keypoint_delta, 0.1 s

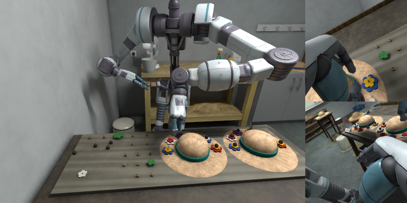R -85 338 1051, 58 62 53, 65 5 -76, 119, tips 21 -14 152, 30 130 154, 6 130 155. L 84 428 606, -13 99 -4, -7 3 100, 13, tips 24 -35 133, 26 -82 135, 9 -54 93. Base. Camera 541, 0 41 91, 100 1 0

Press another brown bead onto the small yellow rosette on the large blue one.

R500501500500499501500499501t500500500 L441500503500501506500501497t500500500i500500500m500499500 B500500500
